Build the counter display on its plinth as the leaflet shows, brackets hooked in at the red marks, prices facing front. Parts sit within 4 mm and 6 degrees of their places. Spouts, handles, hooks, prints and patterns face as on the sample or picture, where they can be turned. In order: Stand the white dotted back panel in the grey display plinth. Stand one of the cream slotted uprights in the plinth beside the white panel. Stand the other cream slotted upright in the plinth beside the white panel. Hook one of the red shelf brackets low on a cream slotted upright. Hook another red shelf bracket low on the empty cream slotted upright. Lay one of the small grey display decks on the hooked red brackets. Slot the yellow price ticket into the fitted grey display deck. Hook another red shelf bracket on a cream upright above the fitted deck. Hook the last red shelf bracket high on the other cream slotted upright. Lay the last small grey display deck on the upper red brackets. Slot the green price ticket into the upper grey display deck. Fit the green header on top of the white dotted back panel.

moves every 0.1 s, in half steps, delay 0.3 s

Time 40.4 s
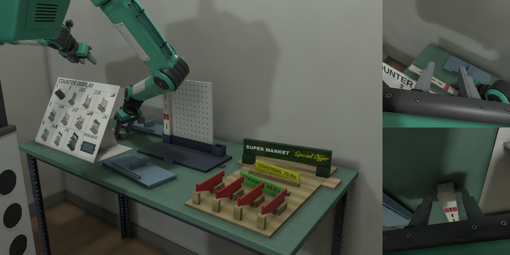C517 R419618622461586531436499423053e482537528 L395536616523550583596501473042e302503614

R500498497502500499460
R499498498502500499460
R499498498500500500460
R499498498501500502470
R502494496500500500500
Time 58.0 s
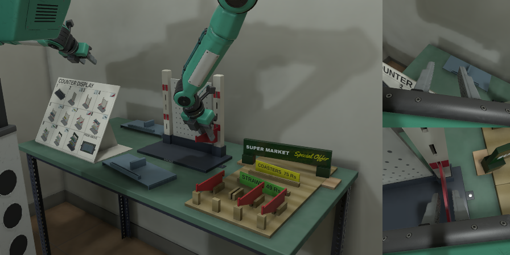C517 R514596543534584543578500437022e530478472 L396536616523550583596501473042e302503615

R491478389
R495506386500500500504
R500522385
R500528385498500501500
R499530384
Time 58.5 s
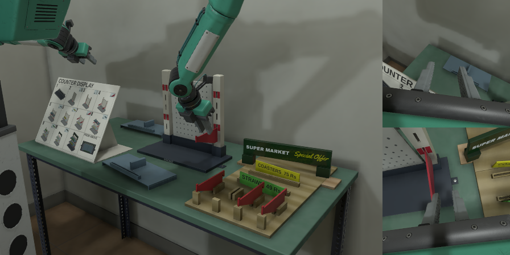C517 R511588521534584543578500437026e529463462 L395536616523550583596501473042e302503615

R497530385
R497528387
R496526393
R496524410
R496520432
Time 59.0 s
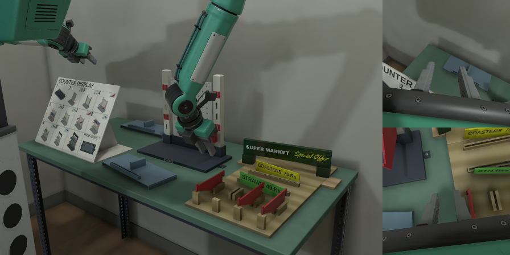C517 R511596492534584542578501437026e529463460 L396536616523550583596501473042e302503615

R497512461
hold
hold
hold
hold
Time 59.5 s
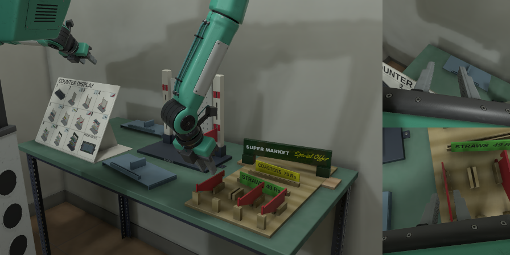C517 R511600477534584542578501437026e529468460 L396536616523550583596501473042e302503615

R505526507500498500500
R510554515
R512562516e497558520
R509550513
R503526508
R498508501
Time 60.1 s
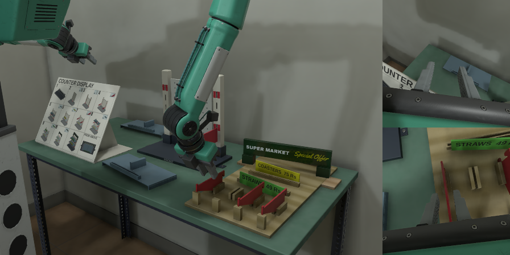C517 R512607479533584543578501438026e528476462 L396536616523550583596501473042e302503615

hold
R499498498500498500474
hold
hold
hold
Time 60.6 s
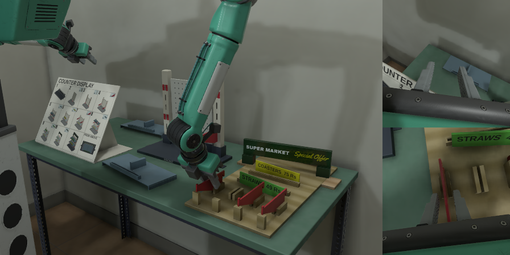C517 R513613481533584542578500438026e528479464 L396536616523550583596501473042e302503615

R496494501
R489474505
R480456517
R453456545
R425470577504498502500
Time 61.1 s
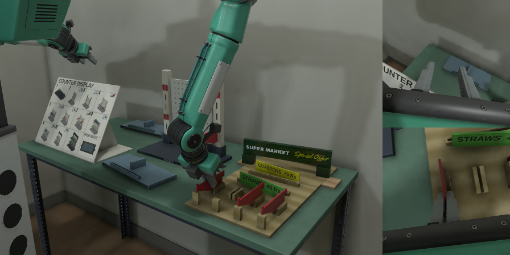C517 R514612481533584542579500438003e528477463 L396536616523550583596501473042e302503615

R420480588
R427486588502500499500
R432488587
R436488589
R438486593
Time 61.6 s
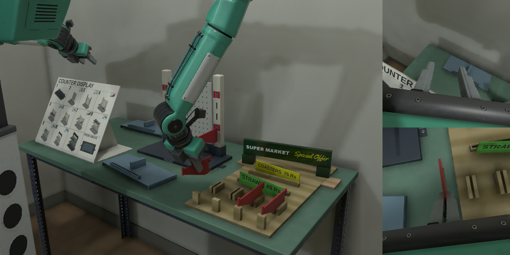C517 R500604495533584542579500438003e528478465 L395536616523550583596501473042e302503615

R440486596
R445486600e495546548
R451486601503500500500e492546555
R456484604
R459484602
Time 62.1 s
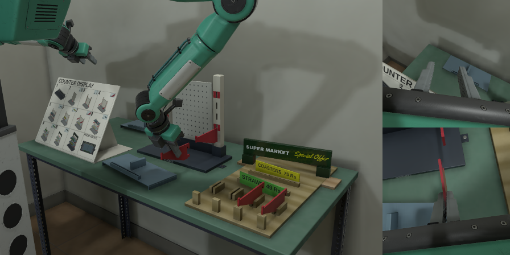C517 R484601519533584542579500438003e527490474 L396536616523550583596501473042e302503615

R459484602
R458484603
R458484603500500497500
R457486602
R457488599
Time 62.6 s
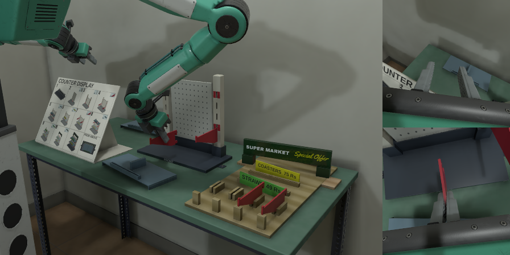C517 R474598546533584543579501438003e524501489 L396536616523550583596501473042e302503615

R457488592e473530576
R465490576
R474494557
R486496529
R494496509
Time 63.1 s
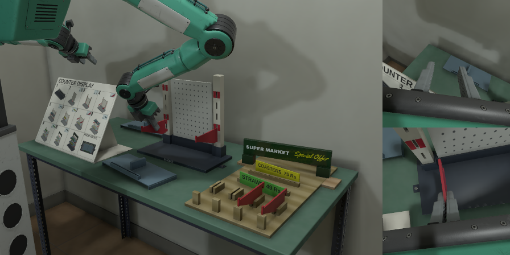C517 R463595572534583543579500438003e517510507 L396536616523550583596501473042e302503614

hold
hold
hold
hold
R500498500
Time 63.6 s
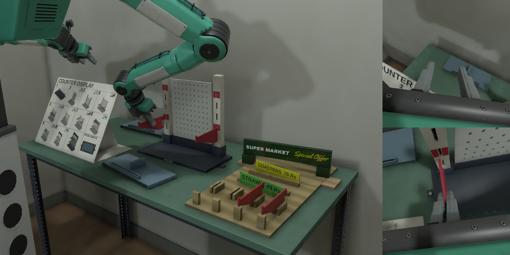C517 R461595578534583543579500438003e516511510 L396536616523550583596501473042e302503614

R503498505
R507498507
R507498507
R507498507501500502500
R506496508
R506496508
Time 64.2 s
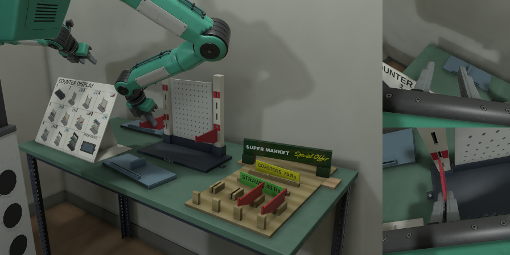C517 R462595579534583543579500438003e516511510 L396536616523550583596501473042e302503614

R505498507
R505498507
R506498508
R506498508
R505500507498500501500
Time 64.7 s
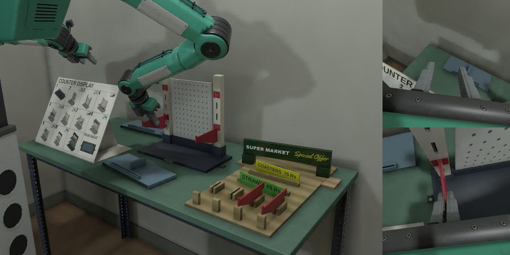C517 R464595582534583544579501438003e516510510 L396536616523550583596501473042e302503614

R501504502495500503500
R497508500495500503500
R496510498497500502500
R499510498
R499508498
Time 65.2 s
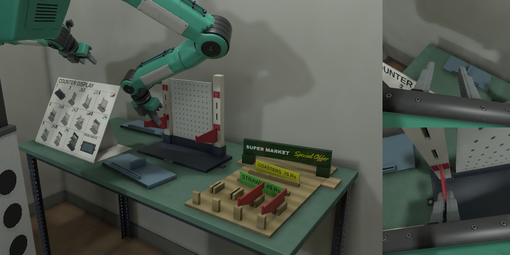C517 R465596583532585542579501438003e517509511 L396536616523550583596501473042e302503614

R498506497503500498500
R498504497505500497500
hold
hold
R499498498500500500500
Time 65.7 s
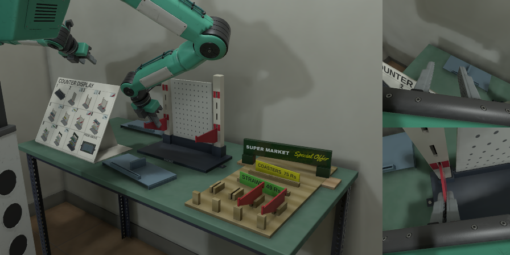C517 R465597583534583544579501438003e516511511 L395536616523550583596501473042e302503614

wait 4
R499498498500500500519
hold
hold
hold
R494486495
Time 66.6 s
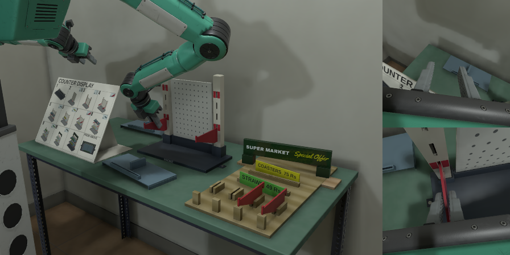C517 R465597583534583544579501438022e516511510 L396536616523550583596501473042e302503614

R489462488
R481444469500502500500
R472442439500504500500
R466460414500506500500
R466486399500508500500
R470510394500510500513
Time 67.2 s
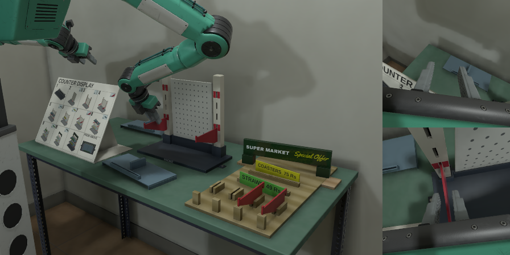C517 R463590579534583543578501437022e518509507 L396536616523550583596501473042e302503614

R475526395498508501500
R477538398498508501500e490520465
R479544397499508498500
R480548402499506498500
R480548406500504500500
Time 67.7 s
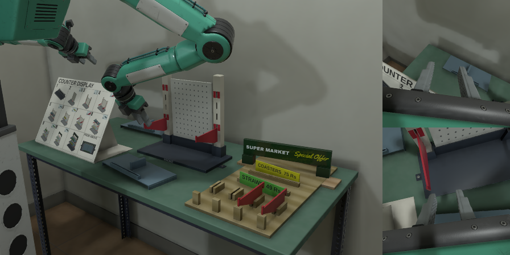C517 R456590553536584541574501432035e517513497 L396536616523550583596501473042e302503614

R483546417498504501500
R487540436498504501500
R493528459
R496512481500502500500
hold
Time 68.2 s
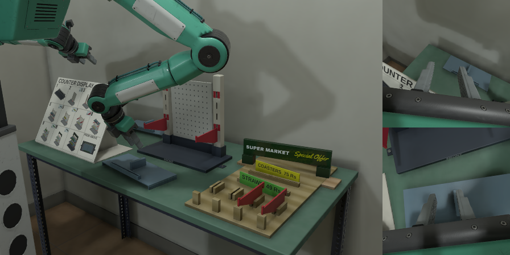C517 R451602530538584538570501429035e513519488 L396536616523550583596501473042e302503614

R497498500
hold
R501510502
R506534505499500498500
R509550509
R509550509500500497500e489516515
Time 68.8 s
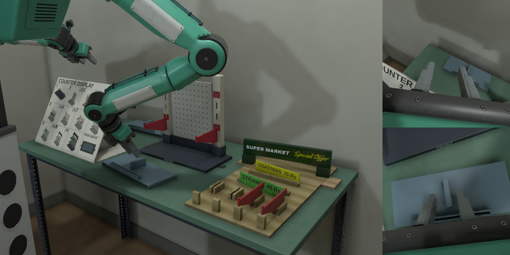C517 R450605526538584537569501428035e512520487 L396536616523550583596501473042e302503614

R506536505
R502516503
hold
hold
R499498498500500500465
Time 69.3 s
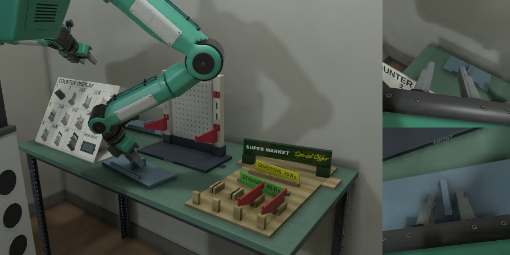C517 R453616528540584537569500428035e510523489 L396536616523550583596501473042e302503615

hold
hold
hold
R500486500
R504458499500498500500
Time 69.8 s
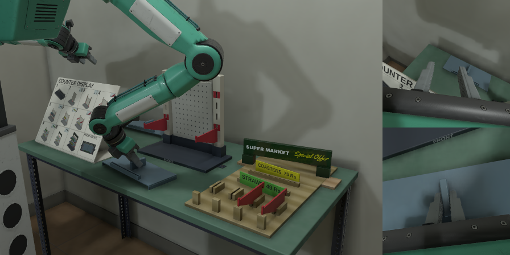C517 R453616528540584537569500428012e510523489 L396536616523550583596501473042e302503614

R514428502
R526406506503496500500
R537396511504494499500
R542396514503492498500
R544404525503490498500
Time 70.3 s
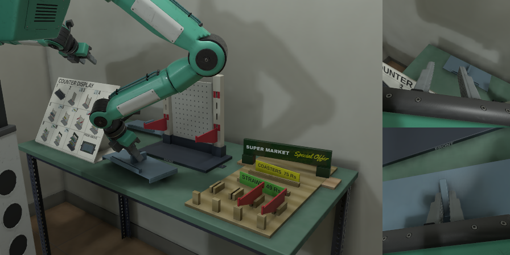C517 R455606528539584538570500429011e516515487 L396536616523550583596501473042e302503614

R550418543503490498500
R557438563503490498500e532424497
R562464578503494498500
R564486584502496499500
R565500582
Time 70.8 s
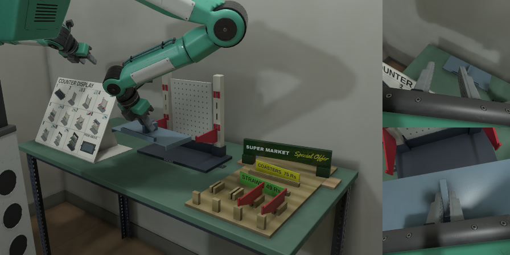C517 R467582536536583543576501435011e526494482 L396536616523550583596501473042e302503615

R560508571500498497500
R546514555
R530512535
R512504516
hold
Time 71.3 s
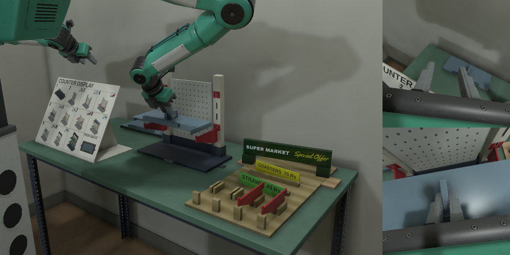C517 R484581556536582545578500437011e529488485 L396536616523550583596501473042e302503615

hold
hold
hold
R499498498
R500502500
R502504503
